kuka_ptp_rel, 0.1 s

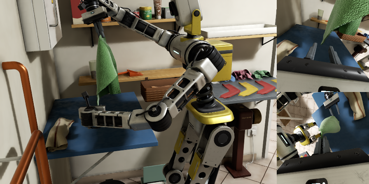R joints 119 28 -83 66 130 -113 -15, 438 -121 437, -20 30 -93, 90 -31 -30, 3. L joints 52 22 -60 63 134 -64 -90, 499 -29 116, -13 -98 -17, -99 13 0, 40. Torso joints 440. Base. Camera 483 1213 588, -14 -94 -31, -98 17 -5

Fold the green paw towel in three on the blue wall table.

R: GRIP(4.2)
